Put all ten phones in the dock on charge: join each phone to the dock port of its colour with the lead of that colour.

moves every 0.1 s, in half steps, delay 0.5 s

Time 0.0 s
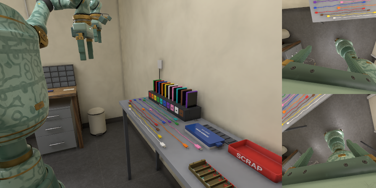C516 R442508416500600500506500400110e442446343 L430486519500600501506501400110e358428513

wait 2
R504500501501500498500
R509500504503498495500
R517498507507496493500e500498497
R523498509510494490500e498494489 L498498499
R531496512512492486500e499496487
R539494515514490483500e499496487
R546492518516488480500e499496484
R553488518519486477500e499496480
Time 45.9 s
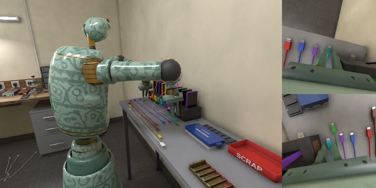C516 R546598465513598483406506466021e525523406 L503599580491592538593495535017e454521597

hold
R500502500503500500479 L498502499500500500483
hold
R500502500500500500500
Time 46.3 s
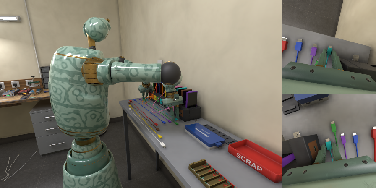C516 R546602465513598482406506465021e525525407 L503602580491592538593495535017e454523597

hold
R496492499 L495492494
R485472497 L484472484
R468464487 L464464468499502502500
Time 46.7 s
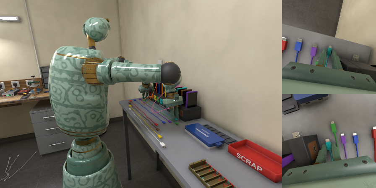C516 R546602465513598483406506465015e525526407 L503602580491592539593495535016e454523597

R446472470 L439476451499502504500
R433488456 L426492441498500506500
R431494449 L423498439498500506500
R432496450 L432504448498500506500
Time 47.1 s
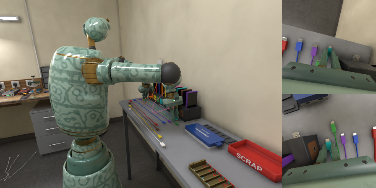C516 R546602465513598482406506465015e525525407 L502602579490592539593495535011e454523597

R436496455 L449510462
R446500462 L467518474498500503500
R460502470 L483520486
R476502478 L493520493
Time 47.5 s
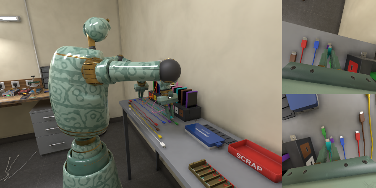C516 R536597460514598483407507465015e524522400 L492597570490592538594497534011e452520598

L497514498
L500508500500500500510
L500502500500500500505
hold
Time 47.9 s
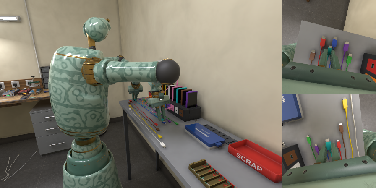C516 R523596450514598483407507465015e520522391 L481599562487592537594499534011e453522598

hold
L500498500506500502500
L499498502515500506500
L497498500525500510500
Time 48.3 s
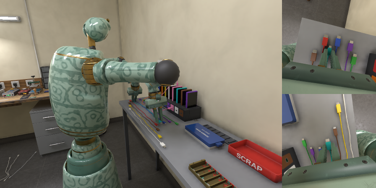C516 R520597448513598483406507465015e519522388 L480603561487592537594500534021e453524598

L497498500531500512500e553498452
L499498502531500512500
L497502500529500511500
L498502499521500508500
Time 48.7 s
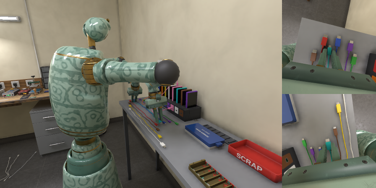C516 R520597448513598483406507465015e519522388 L480603561486591538594500534016e454524597

L498504499
hold
hold
L498504503
